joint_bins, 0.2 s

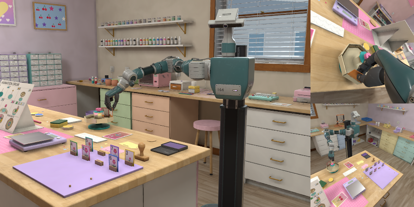R joints 85 134 -97 108 69 -42 22, 199 -663 114, -2 -12 -99, 77 -63 6, 0, tips 15 39 125, 23 51 126, 7 51 126, -10 43 56, -22 41 51. Torso joints 630. Base. Camera 1744 473 459, -87 -47 -16, -48 88 0

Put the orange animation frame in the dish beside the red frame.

129 129 127 122 143 131 119 0 128 128 128 128 128 128 128 128 128 128 128 128 128 128 128 128 128 128 128
